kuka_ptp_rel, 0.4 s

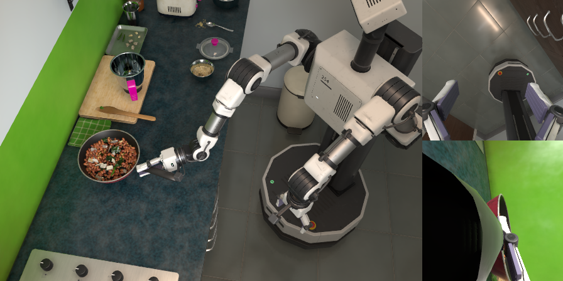R joints 113 -12 77 -142 -48 84, 835 -220 90, 94 -31 -17, 10 -23 97, 14. L joints 150 0 95 0 -55 0, 564 248 188, 0 0 -100, 0 -100 0, 96. Torso joints 601. Camera 1074 529 1384, -33 -45 -83, -81 58 0

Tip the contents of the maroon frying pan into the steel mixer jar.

R: PTP_REL {A1 1.02, A2 -0.21, A3 1.07, A4 1.12, A5 -0.16, A6 -0.59}
R: GRIP(0.5)
L: PTP_REL {A1 0.04, A2 0.01, A3 0.05, A4 -0.01, A5 0.02, A6 0.00}
